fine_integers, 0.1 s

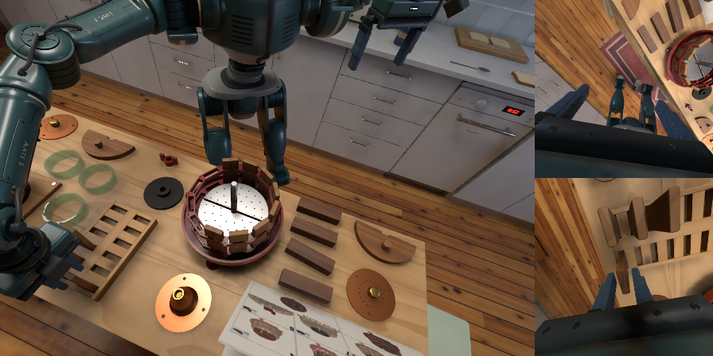R 544 -528 112, -1 -1 -100, -75 66 0, 27. L 386 158 405, 0 0 -100, 0 -100 0, 110. Base. Camera 784 -262 653, -53 28 -80, 33 94 11
54414,-52847,11159,12867,-28528,49,2699,38579,15750,40547,31406,15,1,11000,0,0,0

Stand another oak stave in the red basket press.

54412,-52863,10919,12882,-28533,77,163,38573,15763,40547,31405,17,1,11000,-2,2,1
